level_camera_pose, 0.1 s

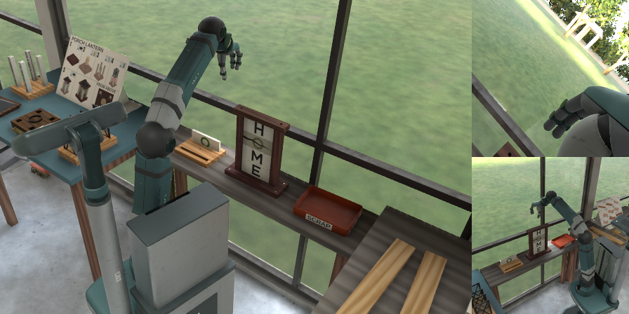R -2 638 1344, 6 99 14, 45 -15 88, 51, tips 15 14 124, 21 80 126, 4 80 125. Base. Camera 1118, 2 59 80, 100 -3 0
R500660586506599514545485588051t500500500i500500500m500500500 B500500500

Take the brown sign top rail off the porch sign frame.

R510669587504599509551490585051
